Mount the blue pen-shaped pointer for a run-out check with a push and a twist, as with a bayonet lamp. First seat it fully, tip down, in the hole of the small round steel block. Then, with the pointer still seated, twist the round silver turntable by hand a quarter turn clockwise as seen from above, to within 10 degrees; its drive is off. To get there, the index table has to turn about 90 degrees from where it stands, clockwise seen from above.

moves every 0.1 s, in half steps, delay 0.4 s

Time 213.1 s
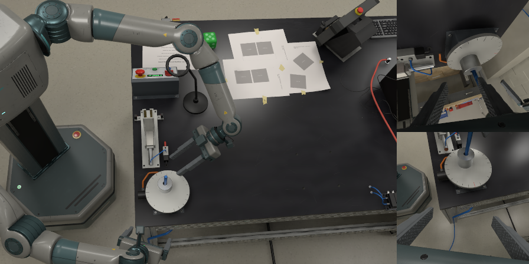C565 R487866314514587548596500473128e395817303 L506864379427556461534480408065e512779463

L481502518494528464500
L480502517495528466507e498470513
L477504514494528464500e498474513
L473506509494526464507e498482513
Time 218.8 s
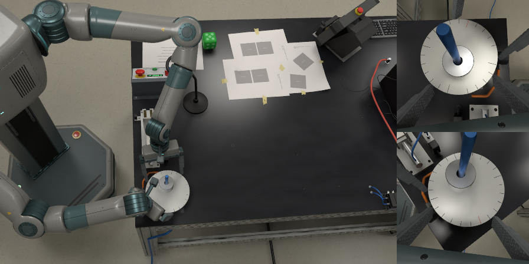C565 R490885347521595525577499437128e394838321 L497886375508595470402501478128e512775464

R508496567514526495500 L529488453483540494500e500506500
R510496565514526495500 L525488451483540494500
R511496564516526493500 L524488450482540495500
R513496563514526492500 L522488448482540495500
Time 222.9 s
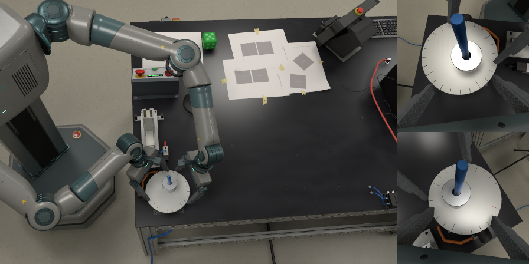C565 R490883366533592481449500414124e403830324 L516885365470594487464501593128e510785446

R457514513507494510500e496498490 L511502509503496500500
R462510509503490509500e498486480 L512502513503490500500
R474504502500482506500e502474473 L511500520500482500500
R487498493500472503500e494474464 L501500527500472500500
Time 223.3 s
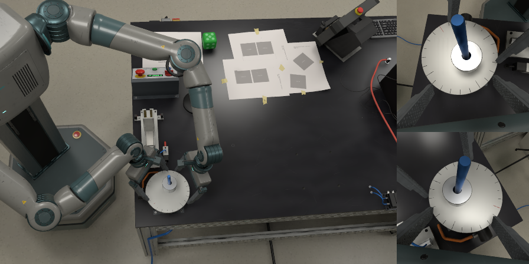C565 R489883366531593482451500413128e402830323 L516885365471595487464501593128e510784446

R489498486500466503500e485478459 L491498528500464500500
R489498477500462500500 L484496524500462500500
R489498471500460500500 L480496519500460500500
R489498469500460500500 L478498515500460500500
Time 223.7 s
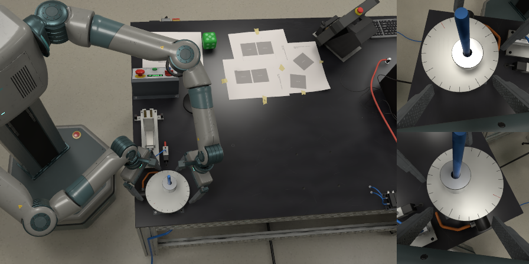C565 R483886367529595487457500410128e401829320 L517886367472595487459500591128e510784448

R492498469500460500500 L477498516500460500500
R494498470500460500500 L476498518499460501500e502482531
R496498473500460500500 L477498519499460501500
R499498473500460500500 L474498516500460500500
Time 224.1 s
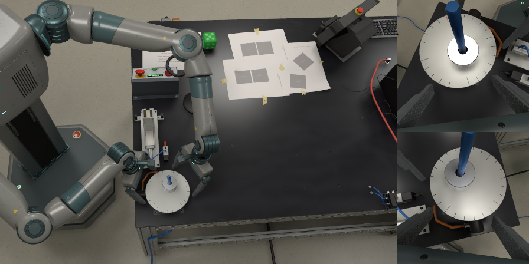C565 R482885364530595493478500402128e398826312 L516886372476595481439500579128e511781457

R501500472501460499500 L473498515500460500500
R503498472503460500500 L473498512500460500500
R502498473501460501500 L473498512500460500500
R505498473500460500500 L471498511501460501500
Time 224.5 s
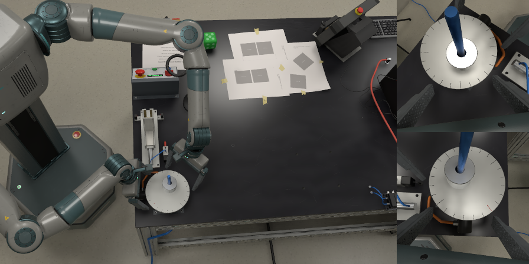C565 R481885359531595500503499400128e394822305 L512886375481595475421500562128e512777464

R508498476500462500500 L473498509500462500500e500506517
R508498479500466500500 L476498507500466500500e498518516
R505498485500474500500 L480498505500474500500e498518510
R503496489501484499500 L487496501500484500500e500502503
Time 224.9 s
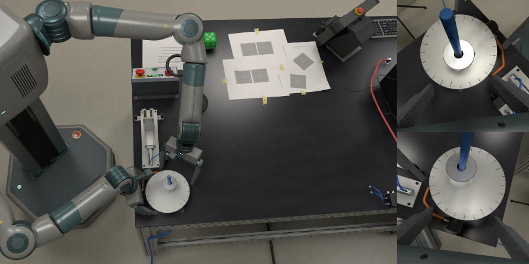C565 R481885354529595509528500404128e391818300 L508886377488595471408500540128e512774467

hold
hold
hold
hold
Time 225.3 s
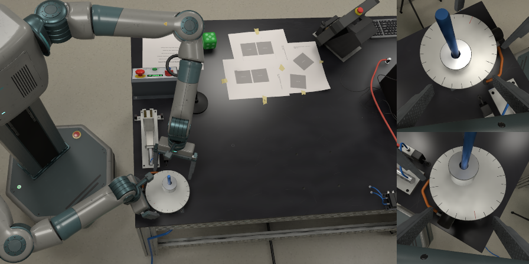C565 R483885350527595515548500412128e391815298 L504885378494595470402500520128e512775471

L497498500500500500500
hold
R496500501 L497500500
hold
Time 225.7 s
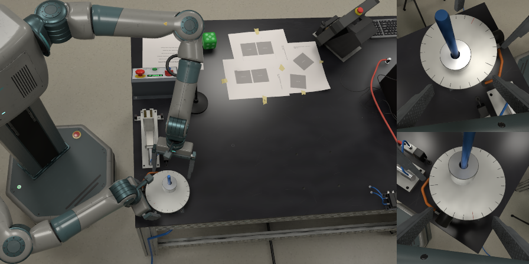C565 R483885350527595516550501414128e391815297 L504886379495595469401500517128e512775471

hold
hold
R501498501 L496498496
R504498504 L496498493
R508498506 L495498489
